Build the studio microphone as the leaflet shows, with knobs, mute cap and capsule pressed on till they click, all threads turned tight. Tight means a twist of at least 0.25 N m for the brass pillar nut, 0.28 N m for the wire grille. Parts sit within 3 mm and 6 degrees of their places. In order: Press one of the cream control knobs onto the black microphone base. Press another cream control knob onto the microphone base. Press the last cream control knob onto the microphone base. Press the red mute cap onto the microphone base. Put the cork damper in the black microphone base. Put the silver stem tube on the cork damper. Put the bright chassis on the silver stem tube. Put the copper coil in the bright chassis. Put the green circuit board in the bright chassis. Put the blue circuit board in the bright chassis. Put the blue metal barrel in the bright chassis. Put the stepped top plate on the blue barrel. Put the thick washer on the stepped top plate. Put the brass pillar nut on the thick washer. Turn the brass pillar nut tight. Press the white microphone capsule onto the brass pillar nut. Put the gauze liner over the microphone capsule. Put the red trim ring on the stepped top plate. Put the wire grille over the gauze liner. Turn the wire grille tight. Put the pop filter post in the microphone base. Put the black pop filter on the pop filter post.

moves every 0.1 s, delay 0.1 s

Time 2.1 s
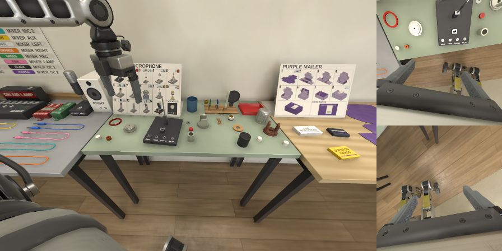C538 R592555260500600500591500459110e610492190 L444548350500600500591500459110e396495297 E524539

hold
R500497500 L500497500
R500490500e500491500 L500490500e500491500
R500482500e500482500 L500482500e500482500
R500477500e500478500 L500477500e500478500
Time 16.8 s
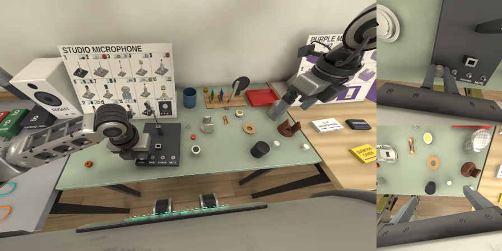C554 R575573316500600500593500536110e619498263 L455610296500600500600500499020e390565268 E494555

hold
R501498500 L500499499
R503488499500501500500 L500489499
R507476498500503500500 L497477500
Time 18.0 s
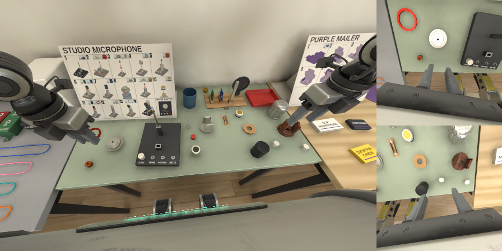C554 R585578313499600500598501519058e625509254 L425583298501600500599499490028e372542250 E494555

R504555499500504499500 L459478503500503500500
R504551499500504500500 L471484502500502500500
R503541499500503500500 L485492501
R502528499500502500500
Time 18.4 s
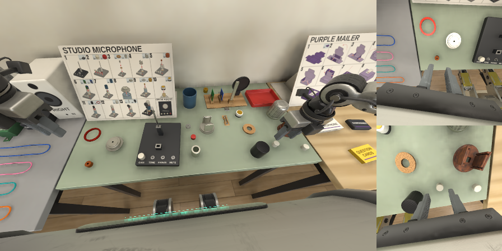C554 R587602312500600500599500513044e626524256 L407573299501600500599499485028e368532239 E494555

R501514499
hold
hold
hold
R500507501
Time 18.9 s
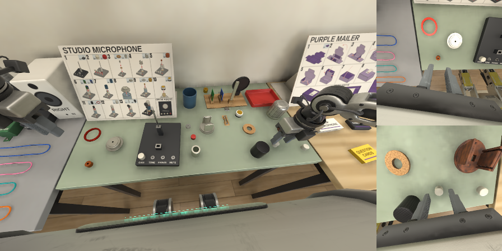C554 R588610312500600500599500511044e626530256 L406573299500600500599500485028e368532239 E494555

R500514500
R499516500500501500500
R499513500 L500500500500501500500
R500508500
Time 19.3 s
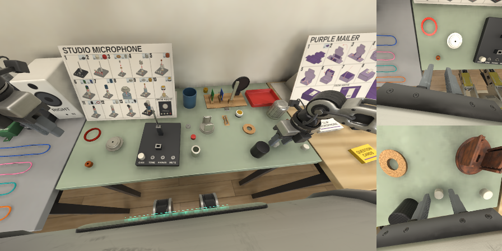C554 R588615312500600500599500510044e626535256 L406573299500600500599500485028e368532239 E494555

hold
hold
R500500500501500500460
R500500500500500500460
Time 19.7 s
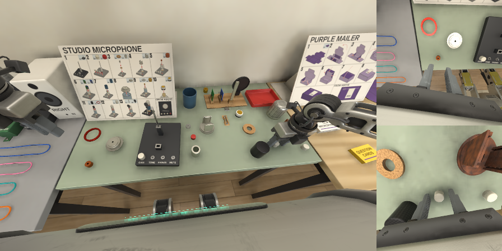C554 R588617312500600500600500510044e626537256 L406573299500600500599500484028e368532239 E494555

R500499500500500500471
hold
R500500500
hold
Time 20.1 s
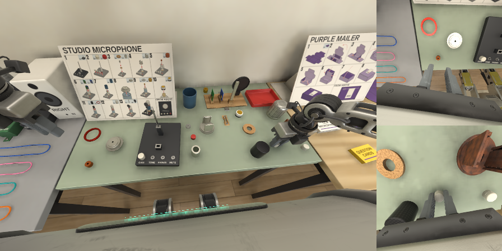C554 R588617312500600500600500510021e626537256 L406573299500600500599500484028e368532239 E494555

hold
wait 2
R495487499
R489472499
R482458498
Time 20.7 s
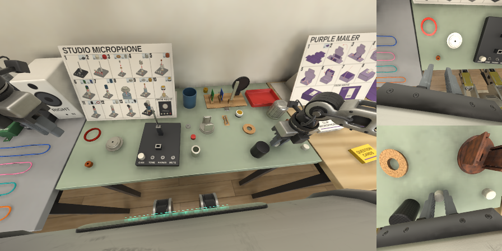C554 R586613312500600501600500510021e626535256 L406573299500600500599500484028e368532239 E494555

R474451496
R465451495499501500500
R458458494
R450471494500502500500
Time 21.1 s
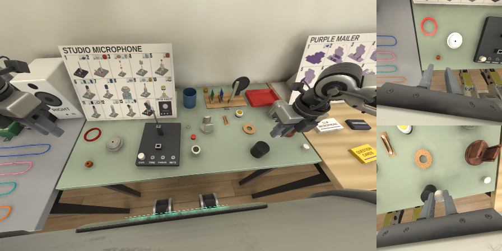C554 R574593310500600500600500509021e625536258 L406573299500600500599500484028e368532239 E494555

R442484493e467547549
R437493493500501500500e464527555
R437498492500501500500e462512556
R437500492499502501500e459503554
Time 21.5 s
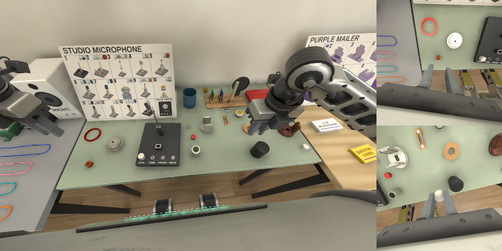C554 R552586307501600501600499507021e612556277 L406573299500600500599500484028e368532239 E494555

R437500492e455494552
R437500492500501501500e451486549
R437500492500502501500e448479545
R436500491e445474540
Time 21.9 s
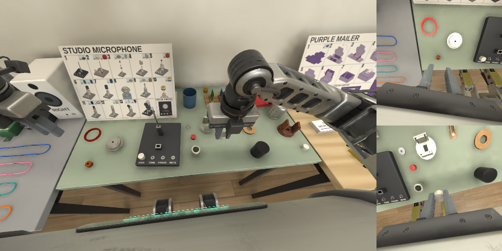C554 R521586303501600501600499505021e593554300 L406573299500600500599500484028e368532239 E494555

R436500491e441468534
R436501492499502501500e439469526
R437503492e437483515
R439511492499502502500e441500505
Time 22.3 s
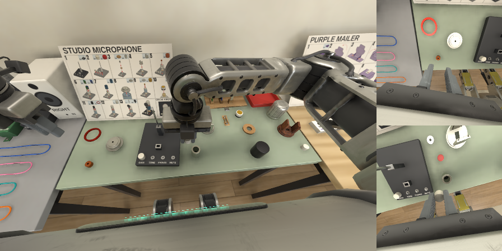C554 R494587300502600501600498502021e567541315 L406573299500600500599500484028e368532239 E494555

R442521492
R449533493500501502500
R458539494500501502500
R471535496
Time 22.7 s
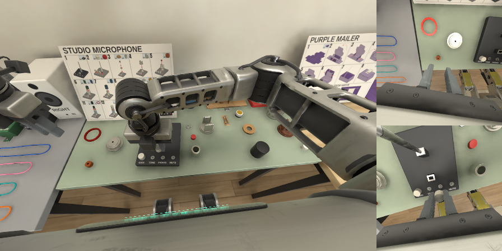C554 R472598297502600501600498500021e543544316 L406573299500600500599500484028e368532239 E494555

R483527498
R492515499
hold
hold
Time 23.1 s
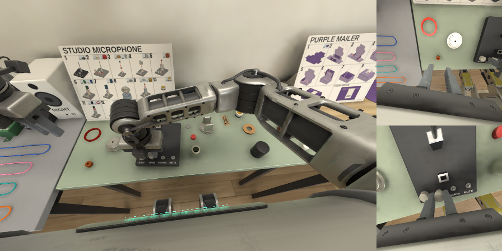C554 R465607296500600501600500500021e535549313 L406573299500600500599500484028e368532239 E494555

hold
R499502499
R499504499
R499506499
R500506500499500500500
